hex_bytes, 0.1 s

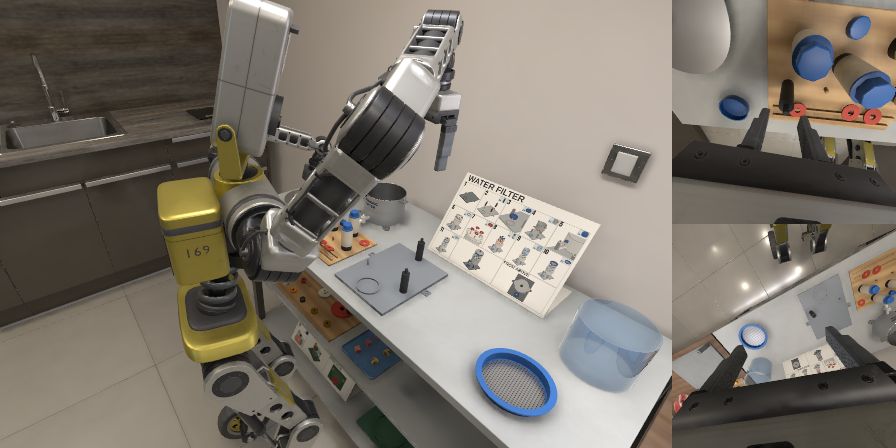R 172 253 679, 0 100 0, -40 0 92, 110. L -83 655 1238, -22 97 -13, 49 0 -87, 40. Base. Camera 767, 1 53 85, 100 -3 0

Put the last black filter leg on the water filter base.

8008008008008008000008008008007FA7F6804A32800800800
